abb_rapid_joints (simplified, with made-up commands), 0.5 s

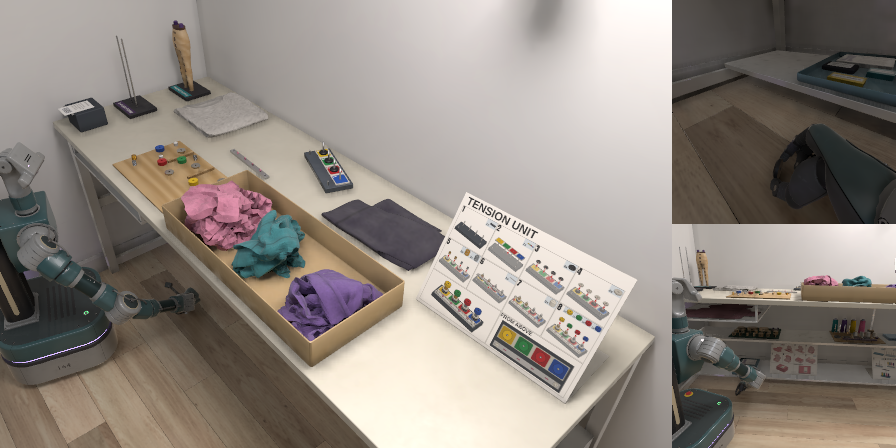R joints 38 21 -74 50 120 -37 -42, 488 30 25, -40 47 -79, 77 63 -1, 15, tips 15 26 124, 15 68 125, 6 44 68, -10 41 61, -21 41 54. Torso joints 107. Base. Camera 366 -1907 1827, 33 73 -60, 91 -41 0
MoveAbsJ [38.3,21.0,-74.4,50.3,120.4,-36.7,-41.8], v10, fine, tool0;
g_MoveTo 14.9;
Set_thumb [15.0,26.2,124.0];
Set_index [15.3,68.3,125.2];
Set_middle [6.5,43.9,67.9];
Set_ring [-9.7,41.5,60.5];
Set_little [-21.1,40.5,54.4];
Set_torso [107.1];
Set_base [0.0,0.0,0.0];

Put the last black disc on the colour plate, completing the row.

MoveAbsJ [37.6,13.6,-65.9,32.1,129.1,-52.5,-52.8], v150, fine, tool0;
g_MoveTo 0.1;
Set_thumb [15.1,30.1,123.2];
Set_index [16.1,65.0,125.0];
Set_middle [6.4,44.0,67.2];
Set_ring [-9.8,41.5,60.7];
Set_little [-21.4,41.0,53.8];
Set_base [0.0,-0.1,0.0];
